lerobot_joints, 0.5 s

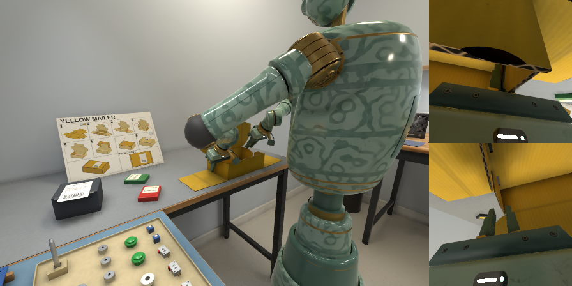R joints 67 30 -103 125 58 -119 151, 406 -115 93, 64 -12 -76, 20 98 2, 21. L joints 55 37 -87 107 48 -78 90, 460 119 21, 49 -12 -86, 23 97 0, 2. Torso joints 417. Base. Camera -108 780 374, 62 -74 -25, -77 -64 -1
{"right_j1.pos": 66.8, "right_j2.pos": 30.4, "right_j3.pos": -102.8, "right_j4.pos": 124.6, "right_j5.pos": 57.8, "right_j6.pos": -119.3, "right_j7.pos": 151.5, "right_grip.pos": 19, "left_j1.pos": 54.8, "left_j2.pos": 36.5, "left_j3.pos": -87.4, "left_j4.pos": 106.6, "left_j5.pos": 47.6, "left_j6.pos": -77.9, "left_j7.pos": 90.0, "left_grip.pos": 2, "t1.pos": 417.4, "forward.pos": 0.0, "left.pos": 0.0, "turn_left.pos": 0.0}

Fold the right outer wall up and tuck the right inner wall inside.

{"right_j1.pos": 70.2, "right_j2.pos": 57.3, "right_j3.pos": -97.5, "right_j4.pos": 131.7, "right_j5.pos": 55.3, "right_j6.pos": -77.8, "right_j7.pos": 124.8, "right_grip.pos": 6, "left_j1.pos": 54.1, "left_j2.pos": 38.4, "left_j3.pos": -86.6, "left_j4.pos": 107.1, "left_j5.pos": 46.6, "left_j6.pos": -72.6, "left_j7.pos": 88.4, "left_grip.pos": 0, "t1.pos": 417.2, "forward.pos": 0.0, "left.pos": 0.1, "turn_left.pos": 0.0}
